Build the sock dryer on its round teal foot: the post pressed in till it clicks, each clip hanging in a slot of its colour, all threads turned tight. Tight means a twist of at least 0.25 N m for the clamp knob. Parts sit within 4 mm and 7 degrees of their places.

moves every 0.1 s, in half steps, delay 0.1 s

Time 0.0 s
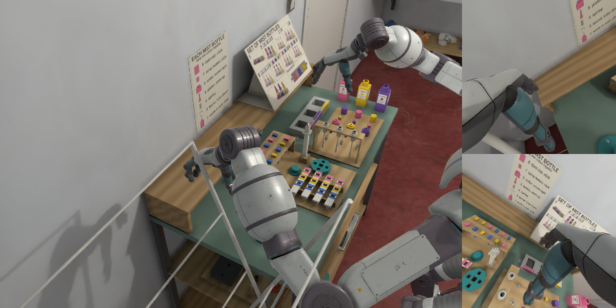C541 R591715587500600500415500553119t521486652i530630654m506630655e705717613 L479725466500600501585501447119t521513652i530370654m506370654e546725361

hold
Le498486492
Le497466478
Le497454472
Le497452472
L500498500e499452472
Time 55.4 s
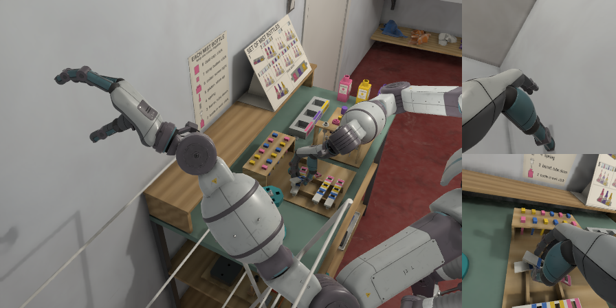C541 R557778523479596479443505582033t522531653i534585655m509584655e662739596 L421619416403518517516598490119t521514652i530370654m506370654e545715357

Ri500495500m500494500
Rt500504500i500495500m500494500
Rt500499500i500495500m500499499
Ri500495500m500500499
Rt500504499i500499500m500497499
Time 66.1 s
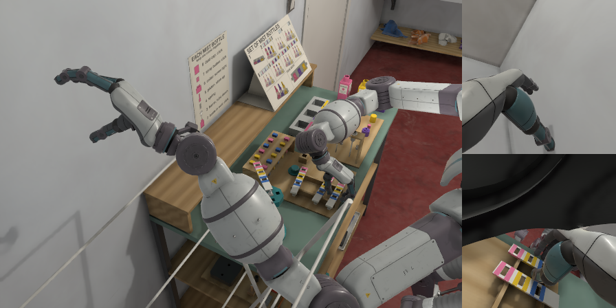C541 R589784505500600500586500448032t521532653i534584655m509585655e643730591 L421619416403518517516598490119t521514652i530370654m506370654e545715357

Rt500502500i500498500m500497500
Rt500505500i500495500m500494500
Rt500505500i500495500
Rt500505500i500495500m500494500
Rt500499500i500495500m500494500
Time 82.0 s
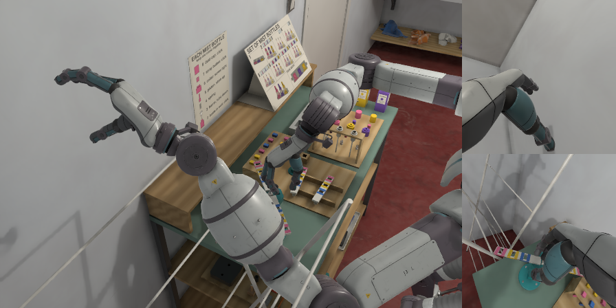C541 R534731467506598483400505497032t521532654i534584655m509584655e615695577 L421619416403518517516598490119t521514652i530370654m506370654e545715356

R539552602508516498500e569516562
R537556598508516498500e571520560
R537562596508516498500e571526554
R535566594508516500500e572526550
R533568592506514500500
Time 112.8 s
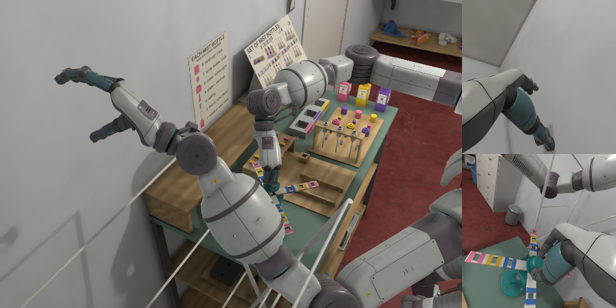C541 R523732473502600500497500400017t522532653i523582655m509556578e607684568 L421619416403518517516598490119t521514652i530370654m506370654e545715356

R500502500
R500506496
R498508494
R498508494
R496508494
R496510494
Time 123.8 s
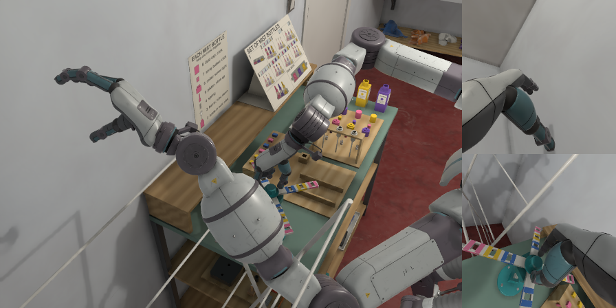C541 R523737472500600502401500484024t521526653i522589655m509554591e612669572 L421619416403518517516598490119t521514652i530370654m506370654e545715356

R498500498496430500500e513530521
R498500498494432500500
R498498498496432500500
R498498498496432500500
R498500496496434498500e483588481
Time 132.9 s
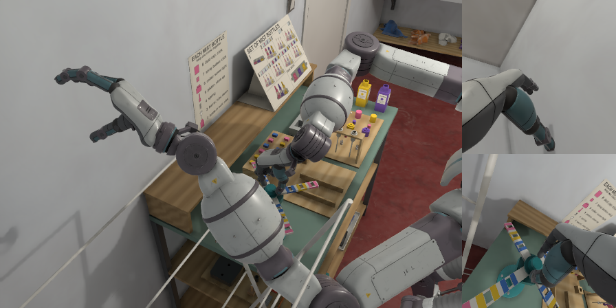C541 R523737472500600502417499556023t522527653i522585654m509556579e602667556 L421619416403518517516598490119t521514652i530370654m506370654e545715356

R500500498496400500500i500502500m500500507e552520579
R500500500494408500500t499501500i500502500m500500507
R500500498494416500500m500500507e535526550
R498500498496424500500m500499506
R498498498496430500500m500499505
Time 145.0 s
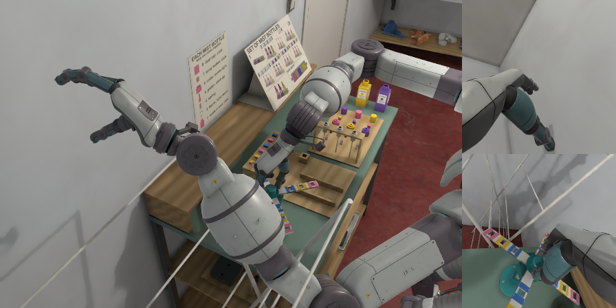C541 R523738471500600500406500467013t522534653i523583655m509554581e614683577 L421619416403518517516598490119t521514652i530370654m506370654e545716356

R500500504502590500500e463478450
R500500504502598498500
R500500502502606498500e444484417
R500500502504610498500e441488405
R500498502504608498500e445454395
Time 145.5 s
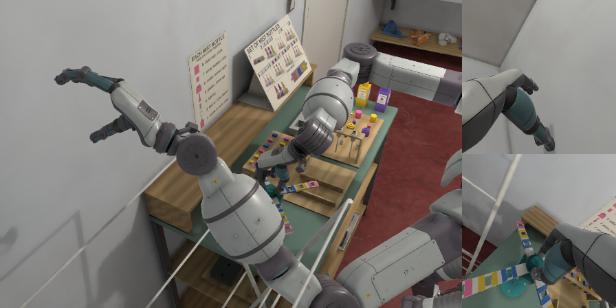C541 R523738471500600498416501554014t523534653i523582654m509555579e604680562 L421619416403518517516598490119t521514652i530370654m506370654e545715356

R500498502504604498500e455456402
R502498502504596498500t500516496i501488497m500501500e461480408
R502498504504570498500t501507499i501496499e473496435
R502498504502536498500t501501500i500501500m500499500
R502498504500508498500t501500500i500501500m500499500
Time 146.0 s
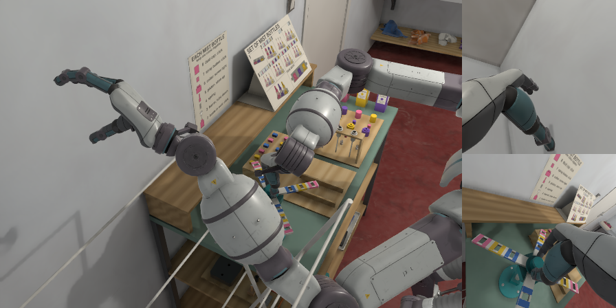C541 R523738471499600500477500597016t522532654i523581654m509556579e593674540 L421620416403518517516598490119t521514652i530370654m506370654e545715356

R502500502500486498500i500502500
R500498502500446500500t501502499i500502500e518474539
R498498502498408500500t500501499i500503500
R500496504498390500500t499497499i499505500m500500503e549468597
R502500504498386498500t498498499m500500507
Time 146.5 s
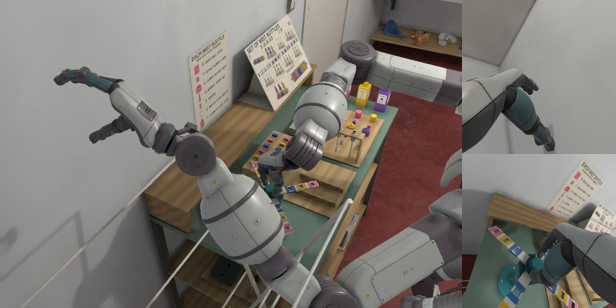C541 R523738472500600501440499580021t523528654i523584654m509555579e596670546 L421619416403518517516598490119t521514652i530370654m506370654e545715356

R502498500496386500500t498499499i499503500m500501509e559500601
R500500498494390500500t498500500m500500508
R500500498496398500500t499501500m500500506e554518581
R500500498496408500500m500499504e545504560
R500498496494414500500m500500502e538502548
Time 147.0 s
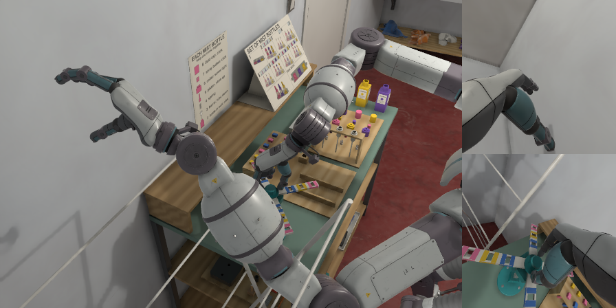C541 R523738472501600502400501496024t521527653i522589654m509554591e610670569 L421619416403518517516598490119t521514652i530370654m506370654e545715356

R500498496494422502500m500500501
R500498498496428502500
R500498498496430500500m500500501e509530514
R498500498496432500500
R498500498496432500500
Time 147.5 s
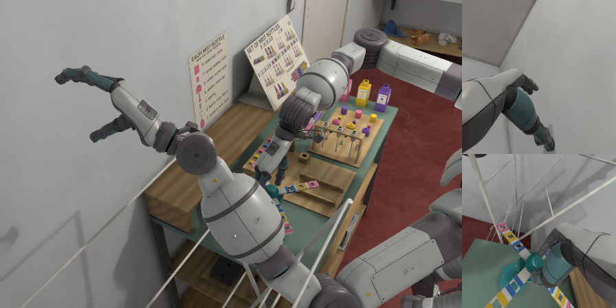C541 R523737472500600502425501434024t521527653i522589654m509554593e615673576 L421619416403518517516598490119t521514652i530370654m506370654e545715356

R500504496496432500500e485594487
R498500498498430500500t500502500i500498500e475616471
R498504500498422500500t500505500i500495500
R500502498498424500500t500508500
R500498496498450500500t500503500i500501500
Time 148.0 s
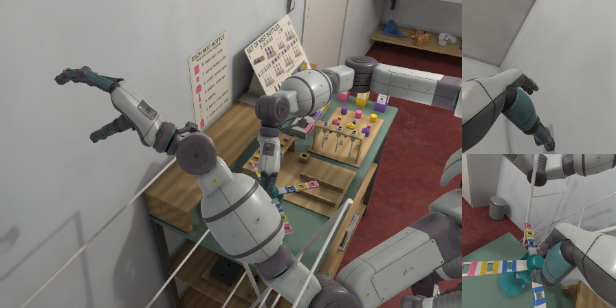C541 R523738472500600500482500402019t521531653i522587655m509554593e610695571 L421619416403518517516598490119t521514652i530370654m506370654e545715356

R500498496500478500500t500503501i500501500
R500498500502498500500t501504499i501494499m500500499e496510492
R500500500502518498500t501511497i502486497m500500496e510512509
R500502500500550500500t502517495i503481495
R500500502500574500500m500500496
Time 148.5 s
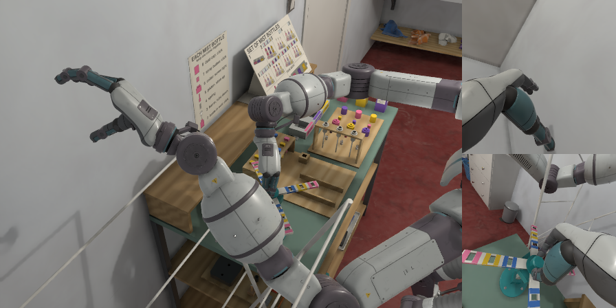C541 R523738471500600500488500401016t521533653i523584654m509554590e607700566 L421619416403518517516598490119t521514652i530370654m506370654e545715356

R502500502500578500500t502518495m500500496e535466550
R500500502500574502500m500500496
R500500502500572502500i502483496m500500496e521442529
R500500502500572502500
R500500502500572502500t503517496m500500496e504450506
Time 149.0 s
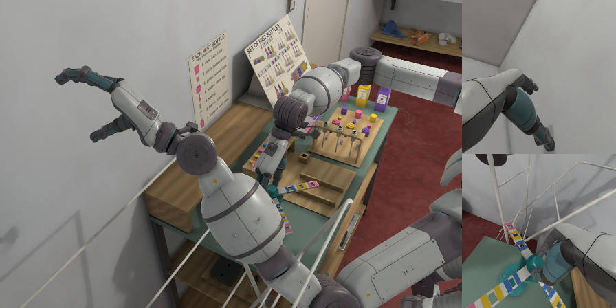C541 R523738471501600500427500432015t521534653i523584654m509554584e614690577 L421619416403518517516598490119t521514652i530370654m506370654e545715356

R500500504502572500500
R500500502502576500500m500501497
R500500502502582500500
R500502502502588500500e464480454
R500502502502598500500
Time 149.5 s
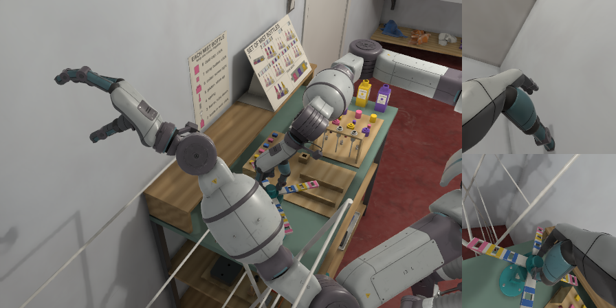C541 R523738472500600499400500496015t523533653i523583654m509555580e612682574 L421619416403518517516598490119t521514652i530370654m506370654e545715356

R500500502502606500500e444486417
R500500502504608500500e441490405
R500500502504608498500e445458397
R500500502504606498500t499518495i502485496m500501499e453456399
R500500502504598498500e461478408
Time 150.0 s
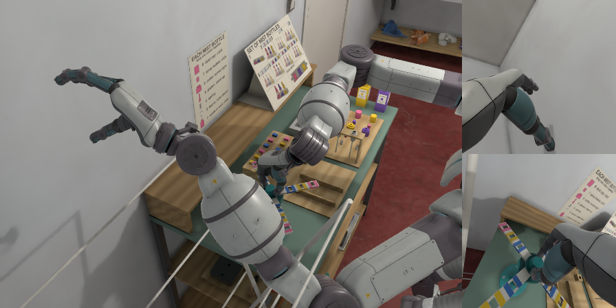C541 R523738472499600499441501581016t523532653i523582654m509555580e598677553 L421619416403518517516598490119t521514652i530370654m506370654e545715356

R502498502504566498500e475492439
R500498502502528498500
hold
R502498504
Rt502516496i501488497
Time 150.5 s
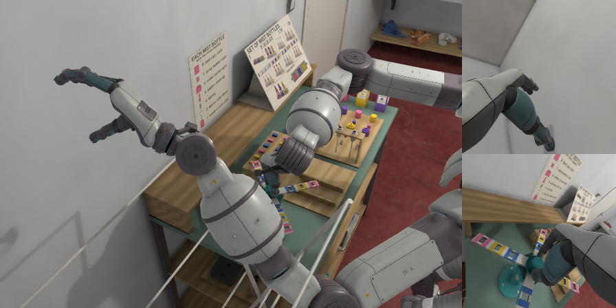C541 R523738471500600500477500597017t521531653i523581654m509556579e593674539 L421619416403518517516598490119t521514652i530370654m506370654e545715356

R502500502500504500500t501507499i501495499
R502500502500512500500t499500500i500501500
R502500502500504498500t499500500
R502502502500488498500t500500499i500501500
R500500504498452500500i500501500e518474539
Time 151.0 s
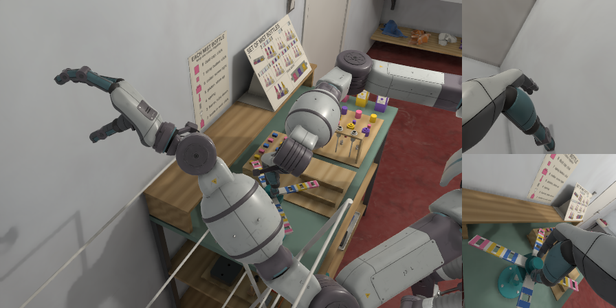C541 R524738472500600500480499598020t521529654i523583654m509556579e592675538 L421619416403518517516598490119t521514652i530370654m506370654e545715356

R500496502498414500500t500499500i500503500
R500494504498392500500t500498500e545470590
R500500504498386498500t499498500
R500500502496388500500t500499500m500499502e559496601
R498498500496390500500i499502500m500499506
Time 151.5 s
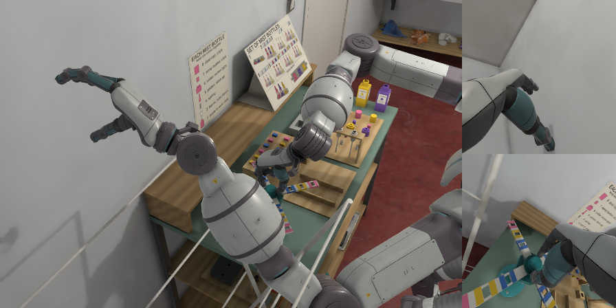C541 R523738472501600502414500551024t521526653i523586654m509556579e601669556 L422619416403518517516598490119t521514652i530370654m506370654e545715356

R498498498496396500500t500501500m500498509e554518581
R498498498494406500500i499502500m500499509e547504562
R500498498494414502500m500500507
R500496498494424502500i500501500m500500503e526512533
R498500498496430500500m500500502
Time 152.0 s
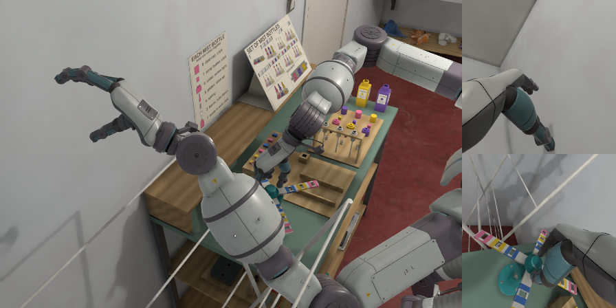C541 R523738472500600502406501467024t521527653i522588654m509554591e613670574 L421619416403518517516598490119t521514652i530370654m506370654e545715356

R496498498496432500500m500500502
R498502498496432500500
R498500498496432500500
R498500496496434500500e485584487
R498500496498430500500t501502500i500499500e475610471
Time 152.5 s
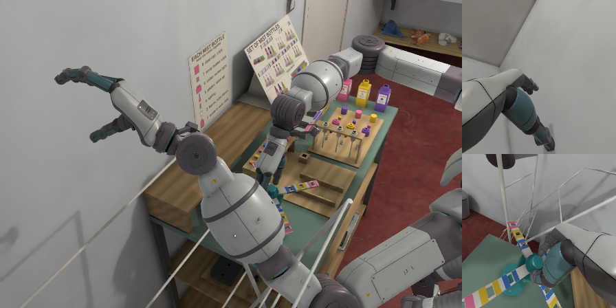C541 R523738472500600501443501418024t521527653i522589654m509554593e614679576 L421619416403518517516598490119t521514652i530370654m506370654e545715356

R498502498498422498500t500505500i500496500
R498500498498424498500i500492500
R498500496498448500500t500504500i500497500
R500500496500476500500t500504500i500502500
R502498500502496500500t500502500i500498500
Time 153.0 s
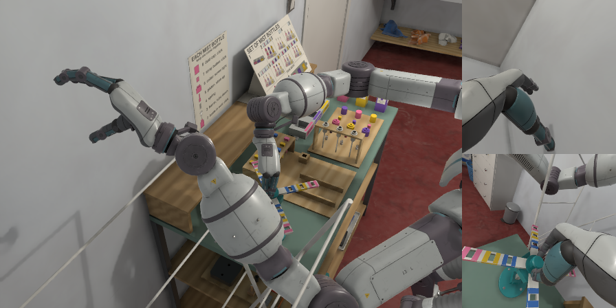C541 R522738471500600499497499400017t521531653i523585655m509554593e607698566 L421620416403518517516598490119t521514652i530370654m506370654e545715356

R502498500500504500500t501514496i502484496m500500497
R500500500t503527491i505471491m500499496
Rt504533488i506467488m500499496
Rm500500496
Ri505467488m500500496
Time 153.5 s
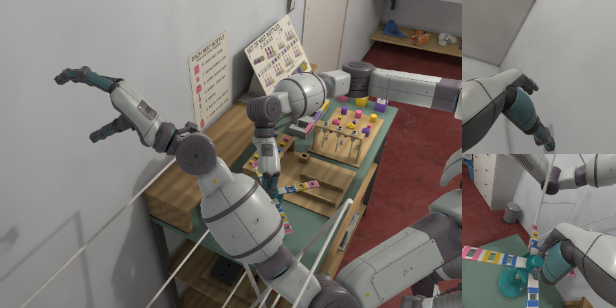C541 R522738471500600499496499400013t521535652i524582654m509553589e607698566 L421619416403518517516598490119t521514652i530370654m506370654e545715356

Rm500500496
R502498500502502500500t505532489m500500496
R502498500502524500500e511482519
R502498502502556500500t507532489m500500496e526460541
R502498504502574500500
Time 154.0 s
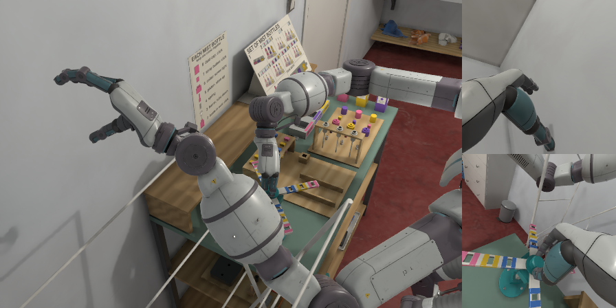C541 R522738471500600500483500401013t518535652i527581655m509554583e608697568 L421620416403518517516598490119t521514652i530370654m506370654e545715356

R502498504500576500500
R500500502500574502500t509532489m500502498e524446531
R500500502502572502500e517454521
R502500504502572500500t510533488e508488508
R502500504502572500500
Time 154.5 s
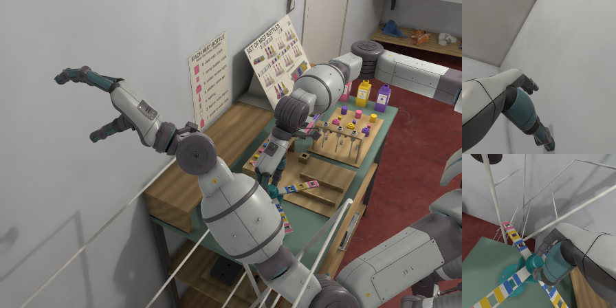C541 R523738472500600500424500435014t519535653i527581655m509556579e615685577 L421619416403518517516598490119t521514652i530370654m506370654e545715356

R502500502502572500500
R502500502502576500500
R502500502504584500500t509533488
R502500502504592500500e457480444
R502500502504602500500
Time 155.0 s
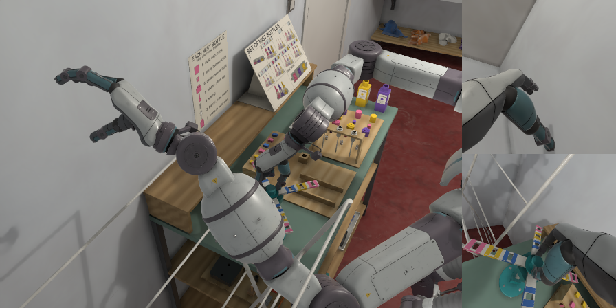C541 R523738472500600499400500501014t522534653i527581655m509556579e612683573 L421619416403518517516598490119t521514652i530370654m506370654e545715356

R500500500504608498500e439486409
R500500500504610498500e437480397
R500498500504608498500e445452395
R500498500504604498500t508534488i501470488e451462395
R500498500504592496500e463466408
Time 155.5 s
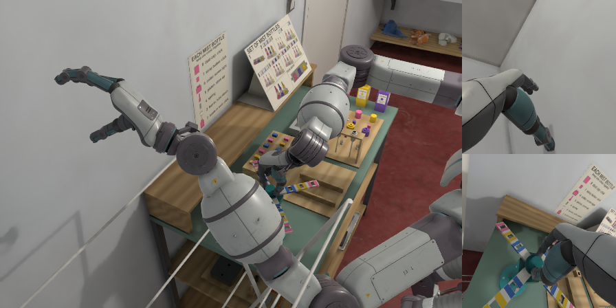C541 R524738472499600498446501584015t522533653i527580654m509556579e598677552 L421619416403518517516598490119t521514652i530370654m506370654e545715356

R500498502504556496500
Ri505472490e493486478
hold
R502500502500500500500
hold
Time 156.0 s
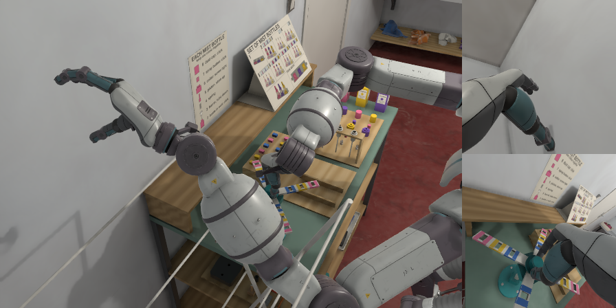C541 R524738471500600500476500597015t524533653i524580654m509556579e593672539 L421619416403518517516598490119t521514652i530370654m506370654e545715356

hold
hold
hold
R500498504500514498500
R498498504500528498500
R498498504500534500500e491500476
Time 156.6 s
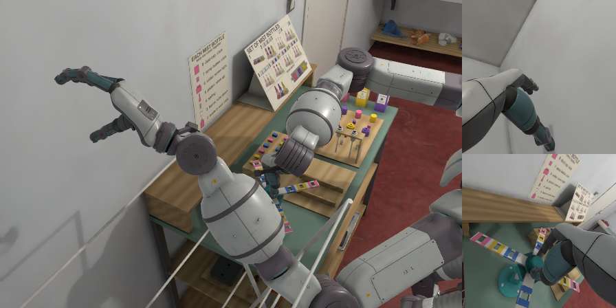C541 R524738471500600500483500599015t524533653i524580654m509556579e593673539 L421619416403518517516598490119t521514652i530370654m506370654e545715356

R500496504500534500500e493480474
R500496504500528500500e495472476
R500496506500520500500
R500496506500512498500e498494492
hold
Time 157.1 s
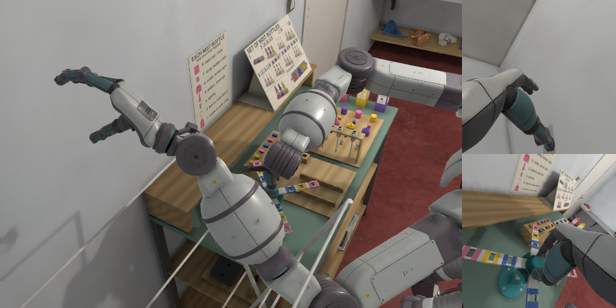C541 R524739471500600500506500600014t521533653i525580654m509556579e591670533 L421619416403518517516598490119t521514652i530370654m506370654e545715356

hold
hold
R500496504500510500500e500490494
R502496504500520500500e499482486
R500496504500524500500t511535488e501484488
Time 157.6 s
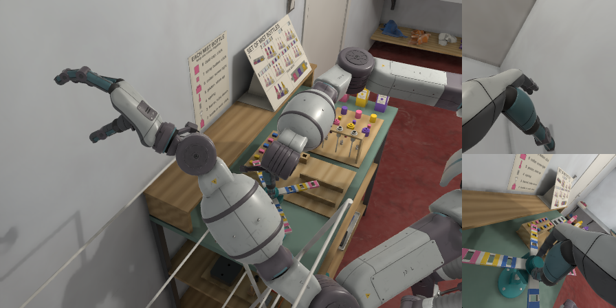C541 R524739471500600500511500599014t521533653i525580654m509556579e591669531 L421619416403518517516598490119t521514652i530370654m506370654e545715356

R500496504498524500500e499488488
R502496506498520500500
R502496504500516500500e499492490
hold
Rt513535487
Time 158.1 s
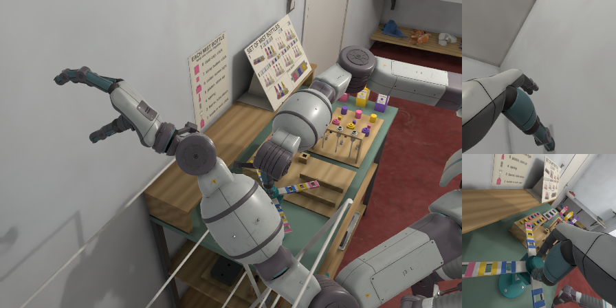C541 R524739471500600500527500596014t520533653i525579654m509556579e590666528 L421619416403518517516598490119t521514652i530370654m506370654e545715356

hold
hold
R502500500500500500500
hold
hold
hold
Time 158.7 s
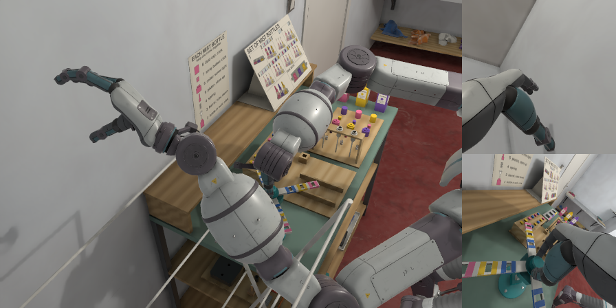C541 R524739471499600501526499596014t521533653i525580654m509556579e590666527 L421619416403518517516598490119t521514652i530370654m506370654e545715356

R500498502t511530490i502476491
Rt505513497i500490497
Rt501500500i501500500
Rt500499500i501501500
hold
Rt501501500i500501500
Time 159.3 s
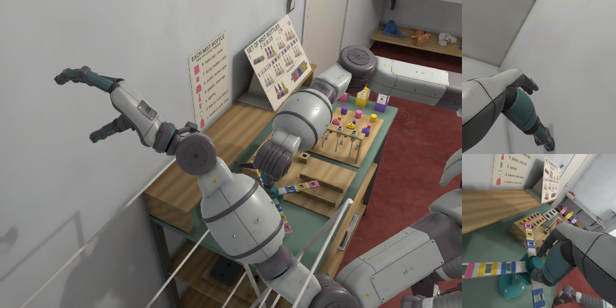C541 R524739471499600501527500596018t520530653i525581654m509556579e590666527 L421619416403518517516598490119t521514652i530370654m506370654e545715356

R500500500t501499500i500502500
Rt501495499i499506500m500499503
Rt501496499i498506500m500499507
Rt501498500m500500507
R500498500t500501501i498501501m499500511
R500480502498502500500t500502500i499499500e502484500
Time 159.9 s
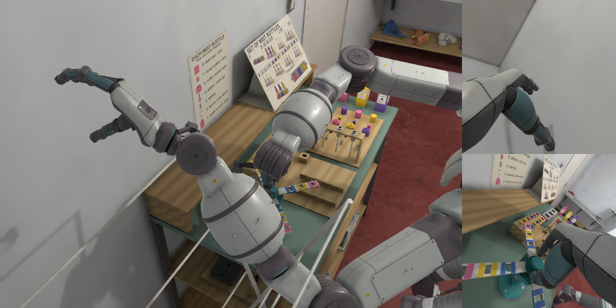C541 R524739471500600500527500596025t521526653i523587654m509555584e590666527 L421619416403518517516598490119t521514652i530370654m506370654e545715356

R500454506498500498500t500506499i500495499m500500503e508460502
R506450538500478498500t500503500i500497500m500500501e524444539
R512464581500452500500t500503500i500497500m500500501e541446590
R516486615500446500500t500503501e553482631
R518504627498454500500t500499500i500501500e555514635
